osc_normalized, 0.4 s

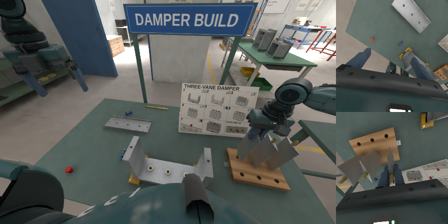R 437 -271 202, 0 0 -100, 2 100 0, 13. L 361 407 384, 0 0 -100, 43 -90 0, 110. Base. Head 11 42. Camera 111 15 573, 73 14 -67, 19 -98 0

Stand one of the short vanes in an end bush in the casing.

[-0.024, 0.481, 0.118, -0.001, 0.000, -0.280, 1.00, 0.000, 0.000, 0.000, 0.000, 0.000, 0.000, -1.00, 0.000, 0.000, 0.000, 0.000, 0.000]
